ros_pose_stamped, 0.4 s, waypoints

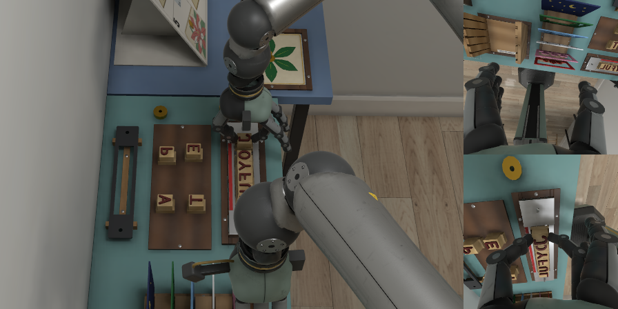R 444 -432 49, -5 0 -100, -100 8 5, 21, tips 0 -21 144, 23 78 145, 0 18 146, -23 78 145. L 485 -28 250, 0 0 -100, 0 -100 0, 126, tips 0 76 145, 23 -74 147, 0 -74 147, -23 -74 147. Base. Camera 597 361 1214, -9 -54 -84, -99 9 5
right_pose: {position: {x: 0.4437, y: -0.4319, z: 0.0494}, orientation: {x: 0.680, y: -0.733, z: -0.018, w: 0.016}}
right_gripper: {position: 0.0211}
right_thumb: {thumb_x: 0.0000, thumb_y: -0.0208, thumb_z: 0.1441}
right_index: {index_x: 0.0230, index_y: 0.0777, index_z: 0.1450}
right_middle: {middle_x: 0.0000, middle_y: 0.0179, middle_z: 0.1457}
right_ring: {ring_x: -0.0230, ring_y: 0.0779, ring_z: 0.1449}
left_pose: {position: {x: 0.4848, y: -0.0280, z: 0.2501}, orientation: {x: -1.000, y: 0.000, z: 0.001, w: 0.001}}
left_gripper: {position: 0.1261}
left_thumb: {thumb_x: 0.0000, thumb_y: 0.0757, thumb_z: 0.1449}
left_index: {index_x: 0.0230, index_y: -0.0741, index_z: 0.1465}
left_middle: {middle_x: 0.0000, middle_y: -0.0741, middle_z: 0.1465}
left_ring: {ring_x: -0.0230, ring_y: -0.0741, ring_z: 0.1465}
base: {forward: 0.0000, left: 0.0000, turn_left: 0.000}

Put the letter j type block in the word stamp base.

right_pose: {position: {x: 0.4443, y: -0.4305, z: 0.0487}, orientation: {x: 0.682, y: -0.731, z: -0.018, w: 0.015}}
right_gripper: {position: 0.0061}
right_thumb: {thumb_x: 0.0000, thumb_y: -0.0050, thumb_z: 0.1378}
right_index: {index_x: 0.0230, index_y: 0.0786, index_z: 0.1451}
right_middle: {middle_x: 0.0000, middle_y: -0.0051, middle_z: 0.1354}
right_ring: {ring_x: -0.0230, ring_y: 0.0775, ring_z: 0.1451}
left_pose: {position: {x: 0.4847, y: -0.0279, z: 0.2505}, orientation: {x: -1.000, y: 0.000, z: 0.002, w: 0.001}}
